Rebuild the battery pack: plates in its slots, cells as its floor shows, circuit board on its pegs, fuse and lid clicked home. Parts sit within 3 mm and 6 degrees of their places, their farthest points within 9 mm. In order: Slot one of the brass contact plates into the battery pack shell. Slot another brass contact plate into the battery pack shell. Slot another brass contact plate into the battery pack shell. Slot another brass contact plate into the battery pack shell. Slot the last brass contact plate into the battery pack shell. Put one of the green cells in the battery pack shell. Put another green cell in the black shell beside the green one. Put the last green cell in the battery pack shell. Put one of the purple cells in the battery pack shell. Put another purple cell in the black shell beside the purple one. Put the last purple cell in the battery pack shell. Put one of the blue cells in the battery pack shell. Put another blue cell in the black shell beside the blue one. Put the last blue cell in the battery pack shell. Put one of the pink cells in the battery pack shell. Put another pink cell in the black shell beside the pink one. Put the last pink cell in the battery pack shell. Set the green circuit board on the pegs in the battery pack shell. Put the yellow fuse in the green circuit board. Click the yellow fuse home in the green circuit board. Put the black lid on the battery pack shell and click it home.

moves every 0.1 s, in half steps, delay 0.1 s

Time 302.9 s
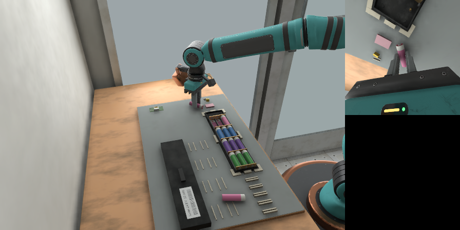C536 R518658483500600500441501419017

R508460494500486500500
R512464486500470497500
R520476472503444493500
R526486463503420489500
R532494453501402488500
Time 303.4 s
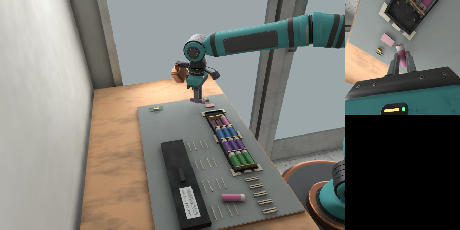C536 R521652479504600502468503405017

R536496450499394485500
R537496450498390484500
R537498449496390484500
R535498448493390482500
R536496448490390481500
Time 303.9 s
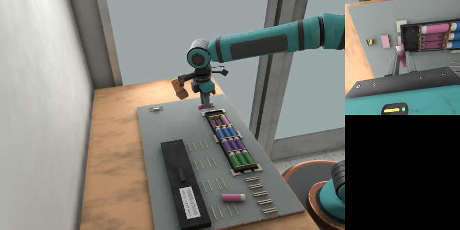C536 R528652468512599507549501413017

R538496448490390479500
R535496450488392478500
R537498449486394478500
R536498452483396477500
R532498456485408480500
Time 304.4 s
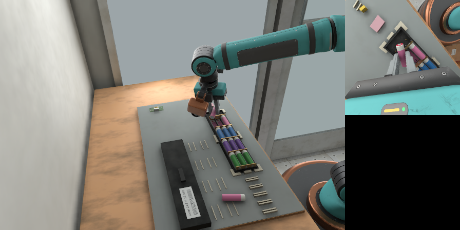C536 R536652457520597512596483478017

R526498463487424482500
R517502476490450488500
R511504487495472492500
R505504495
R502504498
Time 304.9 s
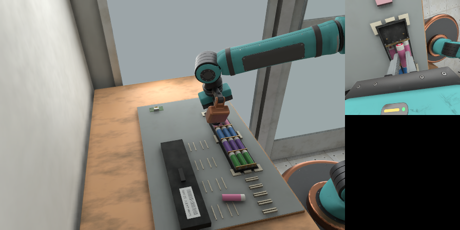C536 R539653452525596514595473517017

hold
hold
hold
R505500497500498502500
R505504497
R505508495
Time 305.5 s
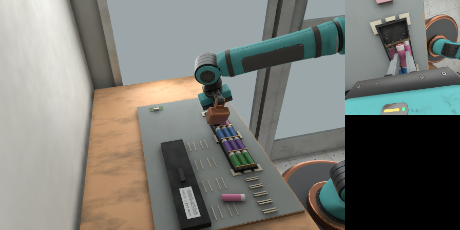C536 R539654452524596514595474517017

R503510497498500500500
R502514498492500498500
R502514500486500497500
R502514500486500497500
R502510500488500497500
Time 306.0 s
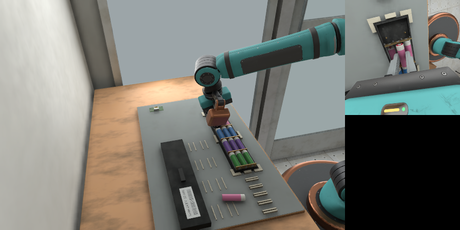C536 R539658451525596508595474519017

hold
hold
hold
R502498498500500500509
hold
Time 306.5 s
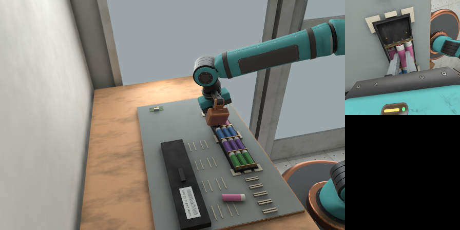C536 R539659451526596505594474520026

hold
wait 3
R502492500
R502484500
R503476496500502502500
R503472486502508502500
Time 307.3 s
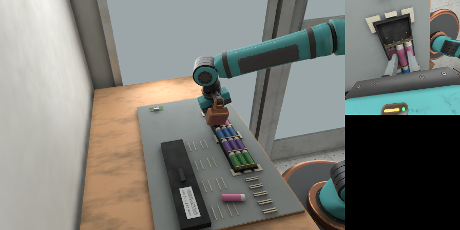C536 R539657451526596505594473520026

R501476464505520505500
R500482435509536508500
R498488398512556512500
R499492371512574515500
R498496352514584516500
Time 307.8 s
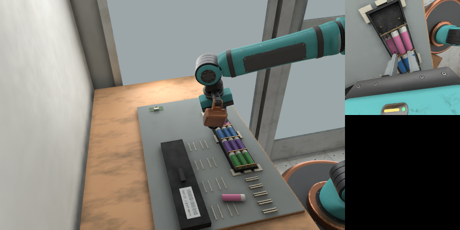C536 R539653438522597505597478494026

R499498343512588517500
R498498340510590516500
R498498341509592518500
R497496343507592517500
R498498342505592516500
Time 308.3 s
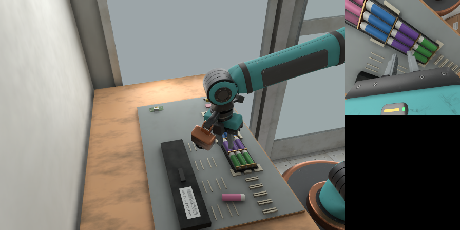C536 R538653404512599503573493432026

R496496343501590516500
R497498348501588516500
R498498367500576513500
R500500391498562510500
R500504428499542506500
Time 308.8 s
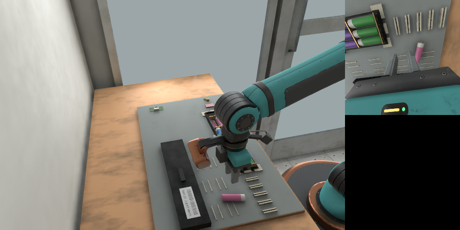C536 R537653372502600501517501401026

R501506460497524504500
R501506484
R500504496
hold
hold
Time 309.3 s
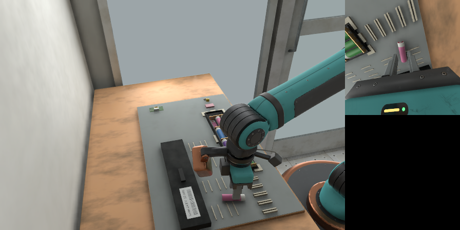C536 R537655365500600500502500400026

hold
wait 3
R502500502
hold
hold
hold
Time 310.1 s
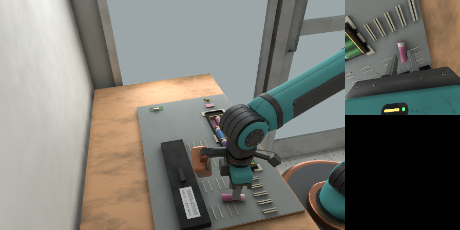C536 R537655365500600500502500400026

R502502502500506500500
R502508502500510500500
R502518502500512500500
R502522500500510500500
R502522500
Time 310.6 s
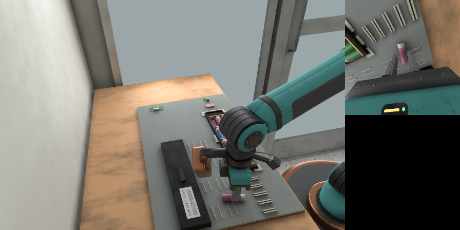C536 R537658365500600500496500400026

R502516500
hold
hold
hold
R502498500500500500488
hold
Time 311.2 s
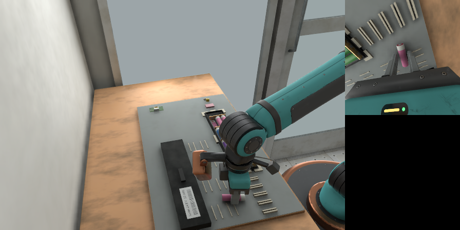C536 R537660365500600500495500400026

hold
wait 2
R502492502
R502484502
R502470502
R502462506500496500500
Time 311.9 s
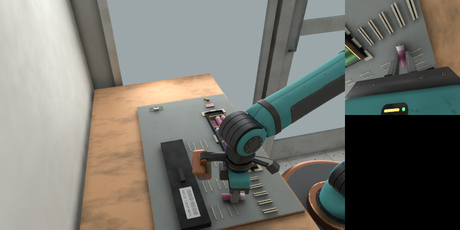C536 R537659365500600500495500400017

R501458522502486498500
R500464546502472496500
R497476584504450492500
R496486616504430490500
R495494642504414486500
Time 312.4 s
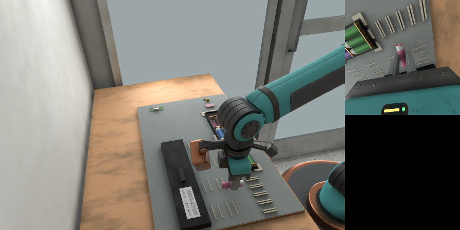C536 R536652375503600501516501401017

R497496656502408484500
R497498661500404483500
R497498664499402483500
R498498662495402481500
R496498663494404478500
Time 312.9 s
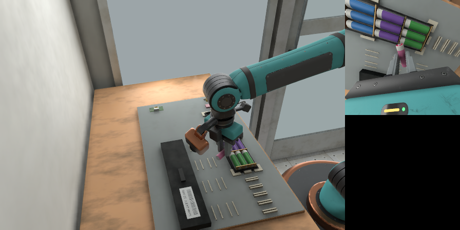C536 R535652409512599506577495436017

R495498661493404478500
R497498657492408477500
R497498640492418479500
R499498615494432483500
R498502576496454488500
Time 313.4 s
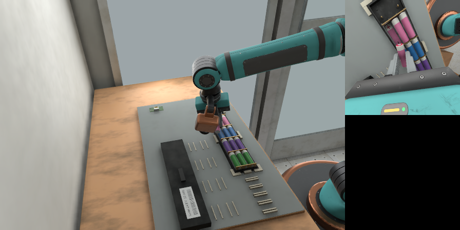C536 R534652443522597511597478500017

R500504542499474494500
R501504516501488496500
R503504507
hold
hold
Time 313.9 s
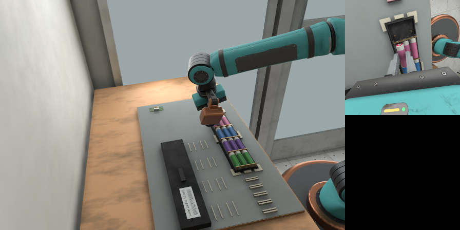C536 R534653451525596514595473517017

hold
R502500498500502502500
R502504498
R503508497
R501510496498500500500
R501514496492500498500
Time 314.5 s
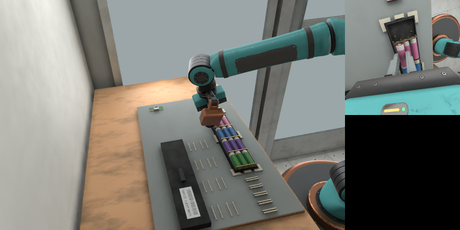C536 R534655450524596514595474517017

R502516500486500497500
R502516500486500497500
R504510501488500498500
R502504500
hold
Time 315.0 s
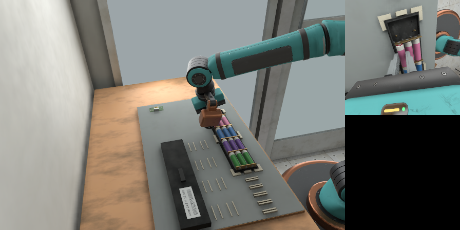C536 R534658450526596506595473519017

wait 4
R504498499
R505496497
hold
hold
hold
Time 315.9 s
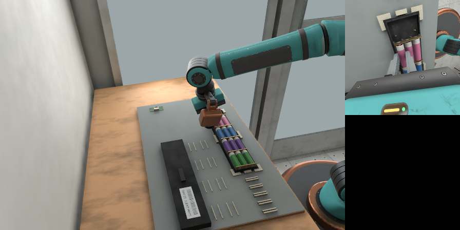C536 R534658450526596505595473519017

R502498500500500500510
hold
hold
hold
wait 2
R502490498500500502504
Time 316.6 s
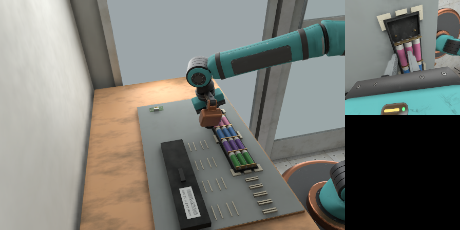C536 R534658450526596505595473519027

R502482500
R495470503
R484464509500500502500
R455464524499500506500
R427470538498502510500
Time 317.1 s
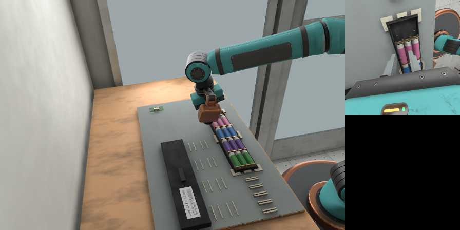C536 R531653452524597504595475519031

R395482557499502514500
R373492567499502516500
R361496575499502518500
R355496576496504520500
R358496577496504520500
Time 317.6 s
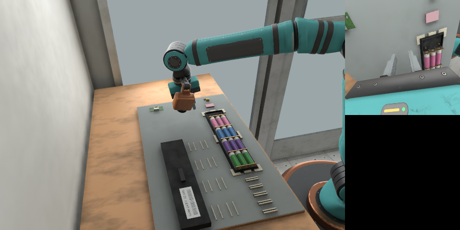C536 R503651466513599502598487517031

R361498575497502520500
R375500566499502518500
R396500556499502516500
R429500537500502512500
R460502522
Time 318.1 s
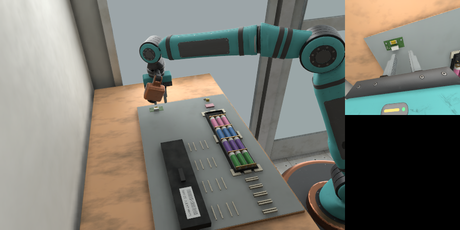C536 R477651480502600500599498516031

R485502508
R496502501
hold
R502500498
hold
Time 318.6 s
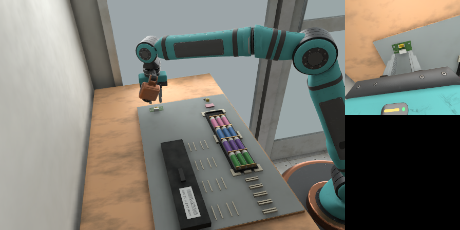C536 R474652481500600500599500515031

hold
hold
R502502500
R504510501
R504520499
R504528499
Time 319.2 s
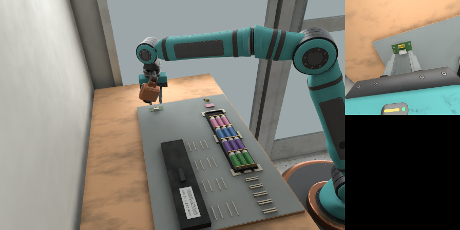C536 R474654481500600500599500515031

R502534498
R502534500
R502528500
R502520498
hold
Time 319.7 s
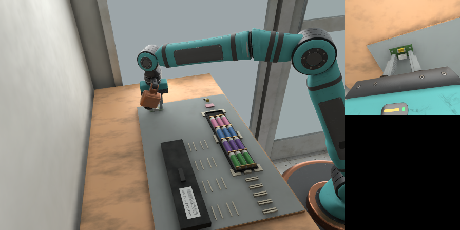C536 R474662481500600500599500515031

R502502498
hold
hold
R502498500500500502468
hold
hold
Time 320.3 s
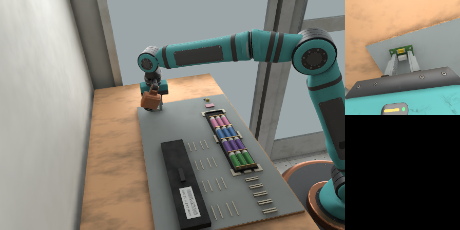C536 R474662481499600500599501515021

hold
R502496498
R502488498
R502478498
R504464501
R506460499500504500500
R512460498500512500500
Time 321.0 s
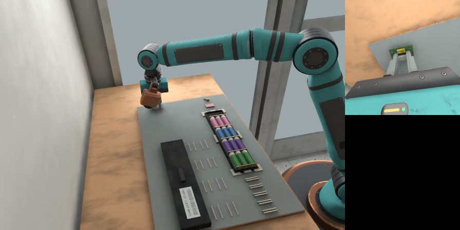C536 R475658481499600500599501515021

R525470494500532500500
R541480491500556500500
R557488487500578500500
R570492485500594500500
R574496483500604500500
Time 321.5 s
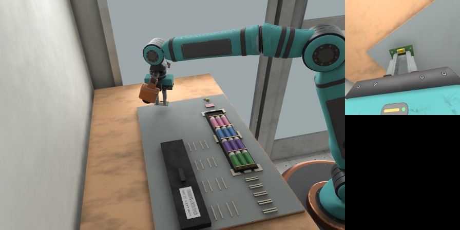C536 R483654479500600500596500471021

R578496483498608501500
R578498482498610501500
R579496483500610500500
R578498483500610500500
R577496483500610500500
